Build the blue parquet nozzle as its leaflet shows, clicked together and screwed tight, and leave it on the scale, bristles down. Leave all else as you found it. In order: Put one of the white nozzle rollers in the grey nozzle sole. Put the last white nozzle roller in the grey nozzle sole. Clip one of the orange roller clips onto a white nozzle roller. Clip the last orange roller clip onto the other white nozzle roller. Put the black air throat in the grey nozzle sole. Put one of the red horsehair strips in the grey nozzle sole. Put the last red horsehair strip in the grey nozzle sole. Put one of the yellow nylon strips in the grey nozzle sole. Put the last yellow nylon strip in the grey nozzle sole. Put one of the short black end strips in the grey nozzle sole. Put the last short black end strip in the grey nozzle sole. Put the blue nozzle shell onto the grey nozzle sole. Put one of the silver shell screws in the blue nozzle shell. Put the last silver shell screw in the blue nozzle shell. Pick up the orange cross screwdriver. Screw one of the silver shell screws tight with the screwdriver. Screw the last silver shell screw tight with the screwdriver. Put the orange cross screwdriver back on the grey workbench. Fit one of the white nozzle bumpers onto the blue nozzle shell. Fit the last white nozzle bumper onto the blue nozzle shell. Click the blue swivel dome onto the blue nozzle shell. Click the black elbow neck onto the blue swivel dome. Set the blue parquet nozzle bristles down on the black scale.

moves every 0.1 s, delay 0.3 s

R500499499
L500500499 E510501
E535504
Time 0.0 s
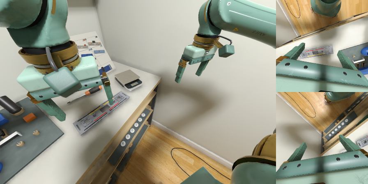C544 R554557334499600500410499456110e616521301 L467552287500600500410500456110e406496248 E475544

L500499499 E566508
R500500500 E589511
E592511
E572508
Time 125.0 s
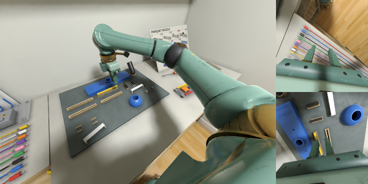C544 R462579350501600500560500420020e532537338 L383564237500600500451500413043e385520165 E463544

R494514500
R499509500
hold
hold
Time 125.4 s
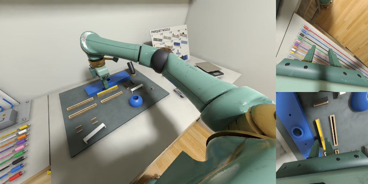C544 R453585348500600500561500421020e523541335 L383564236500600500451500413043e385520165 E463544

hold
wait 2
R500507501500499500506
R500514502
R501516501
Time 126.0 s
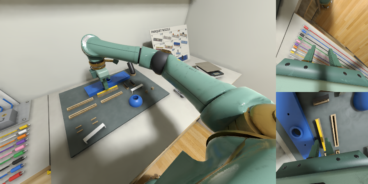C544 R453586348500600500561500421020e524541335 L383564236500600500451500413043e385520165 E463544

R501514500
R501508499
R500503499
hold
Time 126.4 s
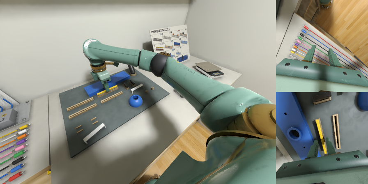C544 R453592349500600500562500421026e524545335 L383564236500600500451500413043e385520165 E463544

hold
R501499500500500500474
hold
hold
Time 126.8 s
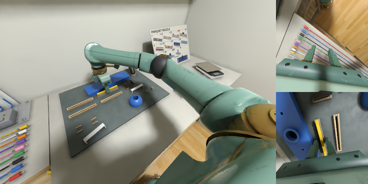C544 R453593349500600500562500421026e524546335 L383564236500600500451500413043e385520165 E463544

hold
hold
hold
R500490500
